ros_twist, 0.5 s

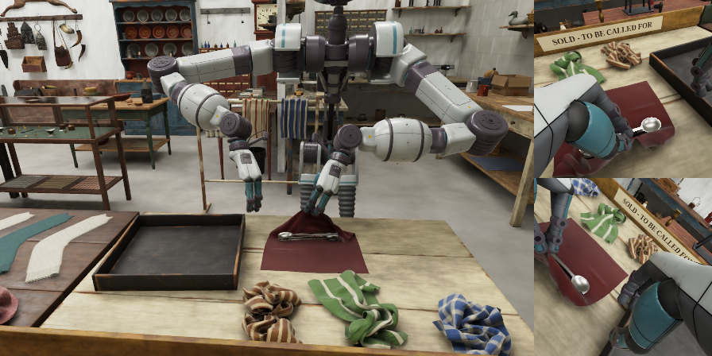R 544 -277 915, -1 0 -100, 94 34 -1, 41, tips 21 27 153, 30 88 155, 6 89 154. L 535 -89 897, -8 -42 -90, -100 0 9, 0, tips 21 -49 154, 30 -64 155, 5 -61 155. Base. Camera 1575 -107 1402, -93 -11 -36, -11 99 -2

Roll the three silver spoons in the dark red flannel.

right_twist: {linear: {x: -0.010, y: -0.004, z: 0.001}, angular: {x: 0.00, y: 0.00, z: 0.07}}
right_gripper: {position: 0.041}
right_thumb: {thumb_x: 0.000, thumb_y: 0.000, thumb_z: 0.000}
right_index: {index_x: 0.000, index_y: 0.000, index_z: 0.000}
right_middle: {middle_x: 0.000, middle_y: 0.000, middle_z: 0.000}
left_twist: {linear: {x: 0.032, y: 0.000, z: -0.007}, angular: {x: 0.06, y: 0.22, z: -0.10}}
left_gripper: {position: 0.000}
left_thumb: {thumb_x: 0.000, thumb_y: 0.000, thumb_z: 0.000}
left_index: {index_x: 0.000, index_y: 0.000, index_z: 0.000}
left_middle: {middle_x: 0.000, middle_y: 0.000, middle_z: 0.000}
cmd_vel: {linear: {x: 0.000, y: 0.000}, angular: {z: 0.000}}
